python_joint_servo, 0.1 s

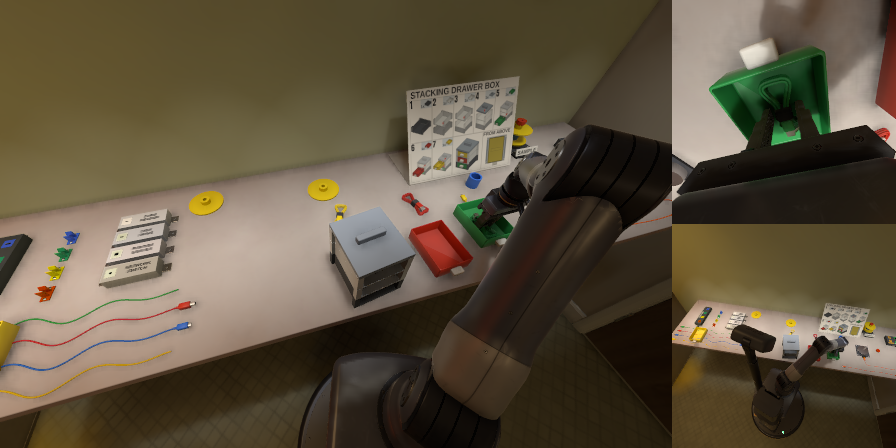R joints 29 46 71 7 58 -55, 550 -239 21, 13 5 -99, -39 92 0, 33. Torso joints 392. Base. Camera 18 160 613, 64 6 -77, 9 -100 0
arm.servo_j([0.498, 0.798, 1.247, 0.128, 1.014, -0.960])
arm.gripper.move(0.033)
torso.move(0.392)
base.move(0.000, 0.000, 0.000)

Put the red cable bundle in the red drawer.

arm.servo_j([0.496, 0.780, 1.234, 0.126, 1.046, -0.962])
arm.gripper.move(0.060)
